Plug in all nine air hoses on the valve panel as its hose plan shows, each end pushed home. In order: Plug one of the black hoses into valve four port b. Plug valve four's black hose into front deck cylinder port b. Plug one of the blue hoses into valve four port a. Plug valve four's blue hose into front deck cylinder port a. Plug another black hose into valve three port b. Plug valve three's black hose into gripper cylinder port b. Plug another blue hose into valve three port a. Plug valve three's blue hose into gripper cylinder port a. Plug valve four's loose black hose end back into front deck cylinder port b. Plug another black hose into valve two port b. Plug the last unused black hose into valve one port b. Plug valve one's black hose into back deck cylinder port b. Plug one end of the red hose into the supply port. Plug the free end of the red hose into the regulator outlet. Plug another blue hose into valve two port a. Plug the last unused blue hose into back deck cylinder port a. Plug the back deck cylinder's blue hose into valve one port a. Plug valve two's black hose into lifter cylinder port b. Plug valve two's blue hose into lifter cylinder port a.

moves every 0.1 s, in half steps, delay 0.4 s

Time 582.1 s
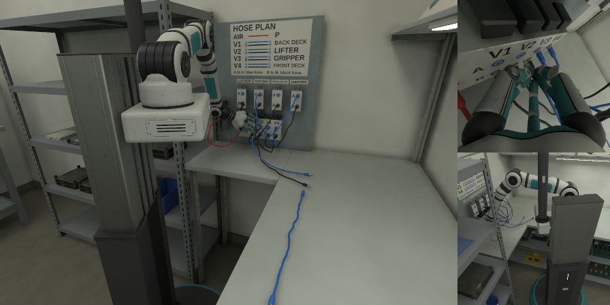C522 R536597581586548518504528404009t500487647i512496647m507509646r492511647l487496646e472483511

hold
Rm490508499
hold
Rr514488489
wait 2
R499496504504506498500
R500494510505510496500
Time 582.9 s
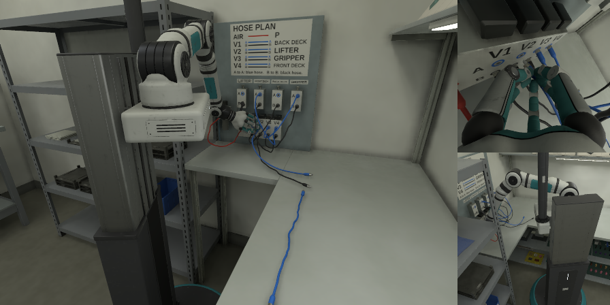C522 R536597581586548518504528404010t500487647i512496647m508510646r492511647l487496646e472483511

R500496510502508497500
R501498506
R502498501m490508500
R503498500r513487489
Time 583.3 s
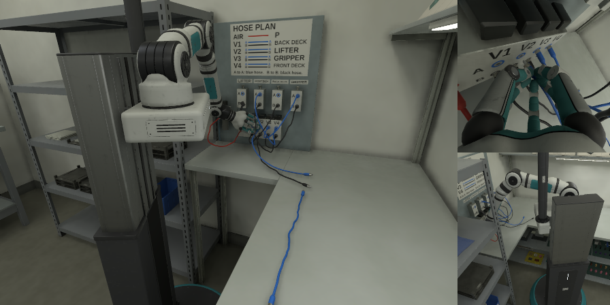C522 R536597582587547516501530404010t500487647i512496647m508510646r492511647l487496646e471485512

R502498501
R502498501502498501500m490509500
R501498498508486496500
R499498494513472492500
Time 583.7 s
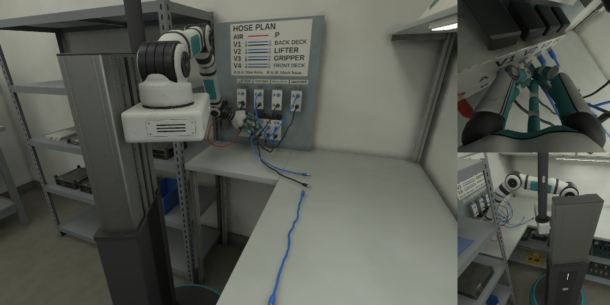C522 R536597583587546514499530405010t500487647i512496647m508510646r492511647l487496646e471487512

R498498493516466492500r513486488
R499498494519468492500
R501500496519468492500
R501500496516466492500r513485488
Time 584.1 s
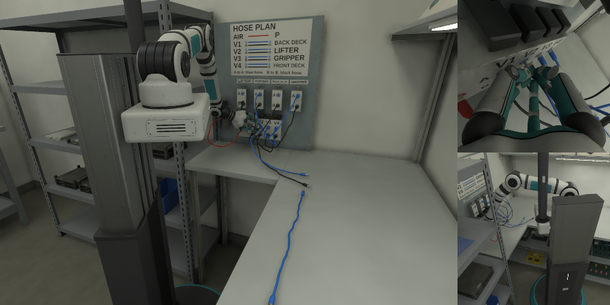C522 R536597584587544522507533406010t500487647i512496647m508510647r492512647l487496646e472484511

R501500496516466492500m489508499
R502500497519466492500r513485487
R504500498519466492500m489507499r513484487
R504500501517468490500
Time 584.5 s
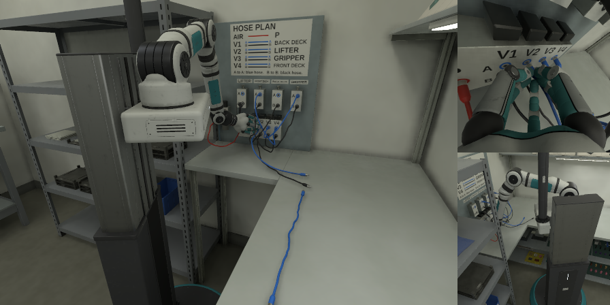C522 R536596583580535548531544416011t500487647i512496647m508511647r493512647l487496646e476482510

R503500502512478494500r512484487
R502496504m489507498
hold
hold
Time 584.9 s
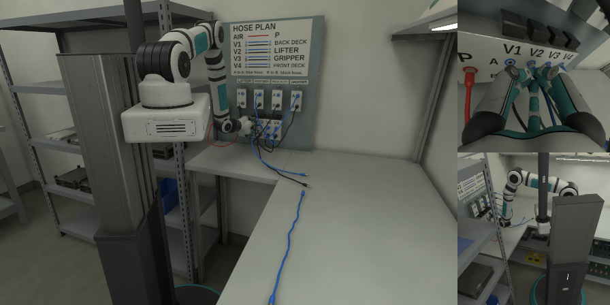C522 R536597582567523570553551432010t500487647i512496647m508511647r493512647l487496646e485486509

Rr512484488
Rm488508499
R506494509
R506492512
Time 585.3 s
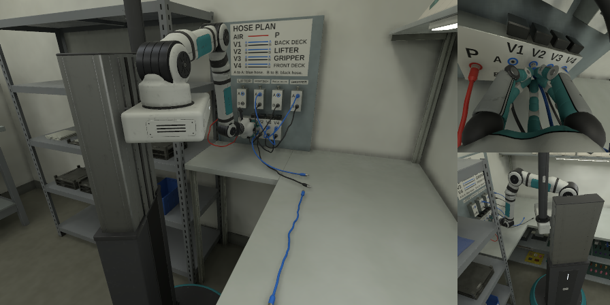C522 R535597582563520575558553438010t500487647i512496647m508510646r493511646l487496646e486487508

R508490513
R508490516
hold
Rr512484489
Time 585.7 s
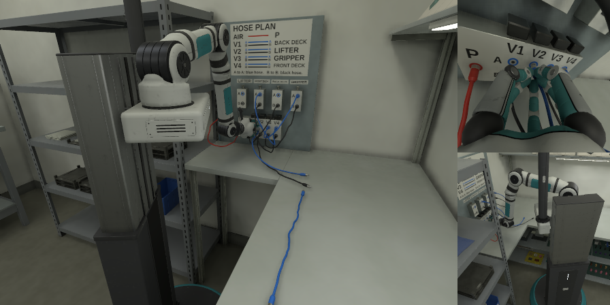C522 R535597583563520575558553437010t500487647i512496647m508510646r493511646l487496646e486487508

hold
hold
R510492517r512483489
R513492520
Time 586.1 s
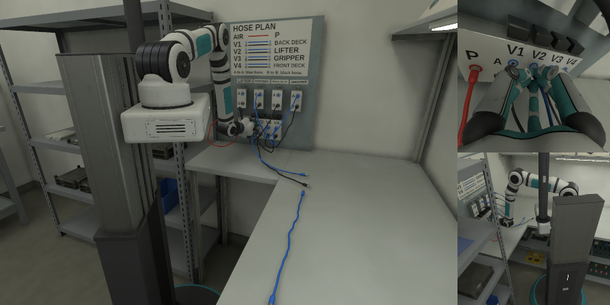C522 R536597583563521575557552437010t500487647i512496647m508510646r493511646l487496646e486486508

R513490522m488508500
R511492518
hold
R510492520
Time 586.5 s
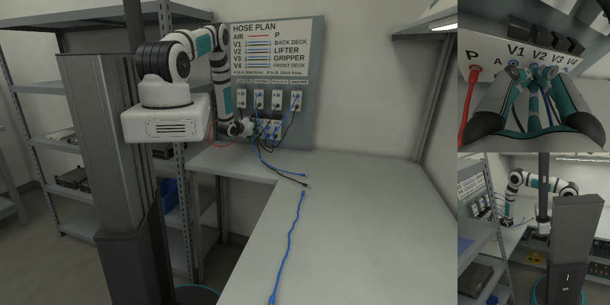C522 R536597584563521575557552437010t500487647i512496647m508510646r492511646l487496646e486487508

Rm488508499
hold
hold
R505494514
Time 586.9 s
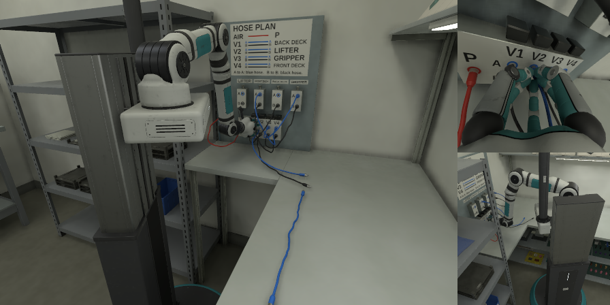C522 R536596584564521574557552437010t500487647i512496647m508511647r492511647l487496646e486487508

R502496507m488508498r513482487
R502498501
R499498494m487507498
R498496493
R499496494
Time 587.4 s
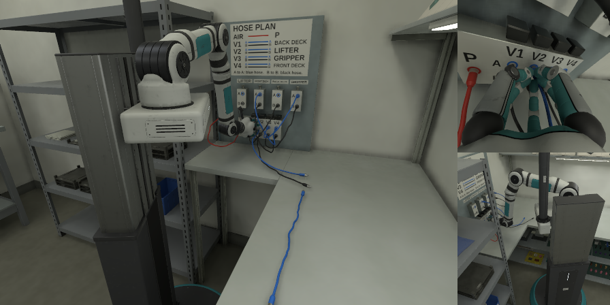C522 R536597584563520575557552437010t500487647i512496647m508511647r492511647l487496646e486487508

R499496494r512483487
Rm487508498r512483487
hold
hold
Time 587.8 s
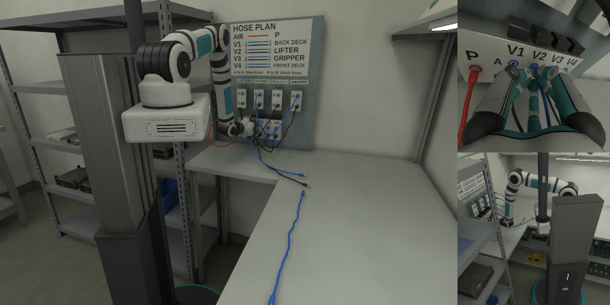C522 R536597583563520575558553438009t500487647i512496647m508510647r492510647l487496646e486486508

R498498496
Rt500499500i501500500m488509498r512484487
R498498499t500496500i504499500m490513498r510487487l497499500
R499496502t500493500i507498500m493517497r507491488l493498500
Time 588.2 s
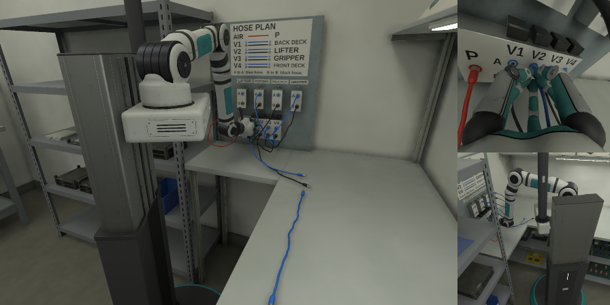C522 R536597583563519575558553438009t500487647i512496647m507509647r492510647l487496646e486486508

R496494502t500490500i510497500m496521497r504495489l490497500
R494494501t500489500i511496500m500525498r501499491l489496500
R493494500t500489500i511496501m505524499r495508498l489496501
R494496501m508517500r489516508
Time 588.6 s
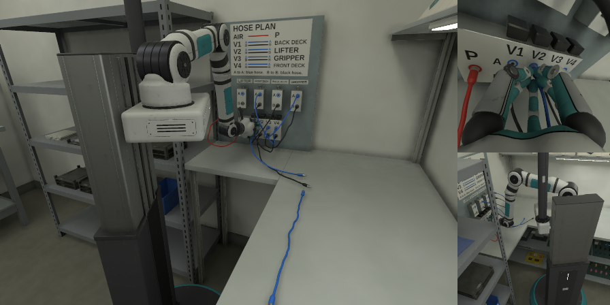C522 R536597583563519575558553438011t500485647i514495646m508510646r492510646l486496646e486487508

R496494502i505499500m509500502r489515509
R494494501m508490503r492510507
R494494501m505487503
R494494501
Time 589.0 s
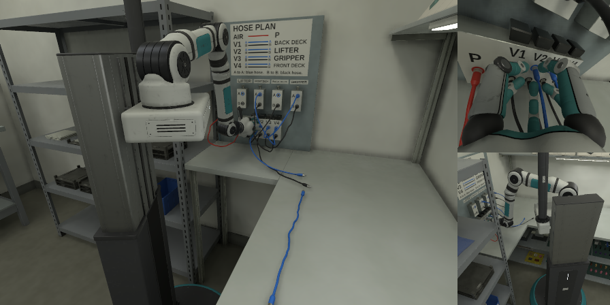C522 R535596584563519575558553438040t500471647i527491647m510537643r490514640l473491647e485486508

R496494499
Rm500498500r500501500
hold
R498498499
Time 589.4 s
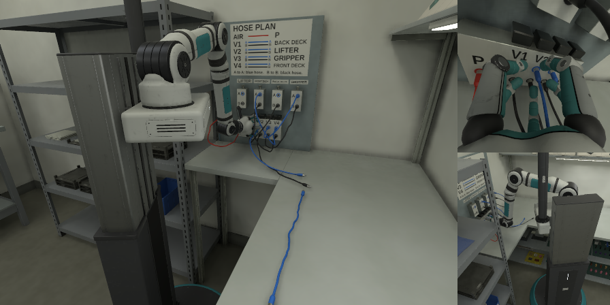C522 R534595585563519575558553438045t500470647i529491646m518527647r482524646l471491647e485485508

hold
R486494492497498500500
R466490485494496501500
R452486477490498500500
R444482471482500497500
R447484471475506494500
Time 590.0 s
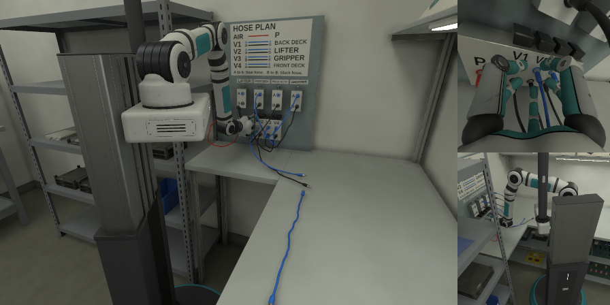C522 R534595585563519575558553438045t500470647i529491646m518525647r482525646l471491647e484485509

R462488474472514491500
R473490475472518491500
R480492477470520493500
R482492477471522496500
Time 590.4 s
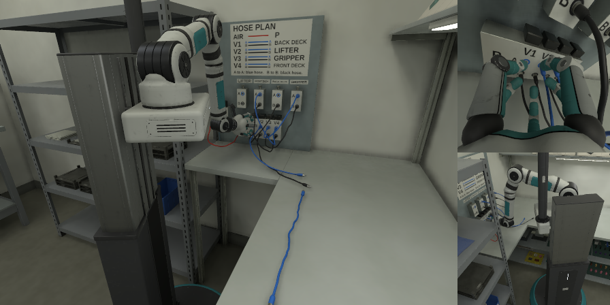C522 R523592580562527573560545433045t500470647i529491646m518525647r482525646l471491647e476475508

R482492477472522501500
R482492477471520506500
R479492474470518510500
R471490471470510513500
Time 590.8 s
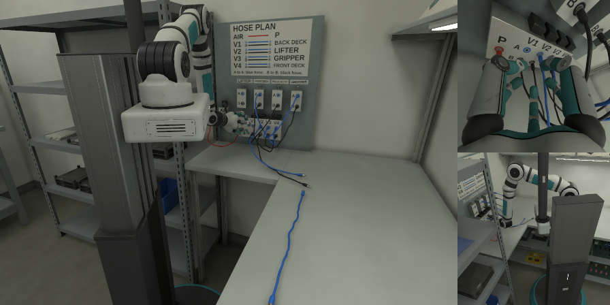C522 R517591574573537557552524418045t500470647i529491646m518525647r482525646l471491647e466470507

R463488470472500514500
R466488452472492514500
R475488434475484514500
R489492414478486519500
